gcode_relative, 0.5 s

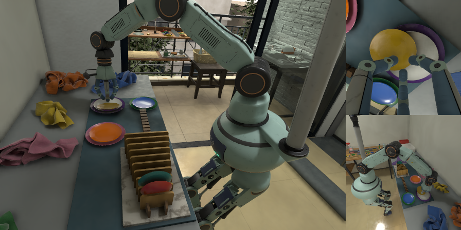R 491 -284 68, -1 15 -99, 7 -99 -15, 24, tips 0 -20 147, 17 10 147, -18 10 147. Base. Camera 440 627 548, -24 -81 -53, -97 23 9

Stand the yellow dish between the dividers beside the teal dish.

G91 G1 X-3.6 Y33.2 Z12.6 A-20.7 B-1.6 C0.0 S24.1
